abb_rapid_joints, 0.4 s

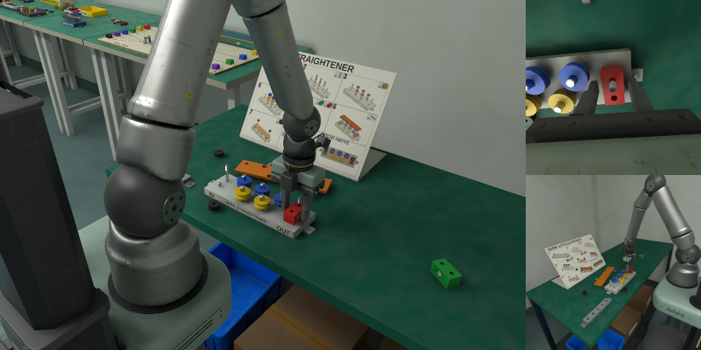R joints -10 27 -16 133 19 22 -24, 400 -29 43, 0 0 -100, 2 -100 0, 44. Torso joints 483. Base. Camera -244 -451 627, 66 53 -54, 63 -77 1
MoveAbsJ [-9.8,26.5,-16.2,133.4,19.1,22.3,-23.7], vmax, fine, tool0;
g_MoveTo 44.1;
Set_torso [483.0];
Set_base [0.0,0.0,0.0];

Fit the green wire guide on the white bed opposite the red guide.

MoveAbsJ [-13.7,19.5,-22.3,132.3,14.4,30.5,-23.1], vmax, fine, tool0;
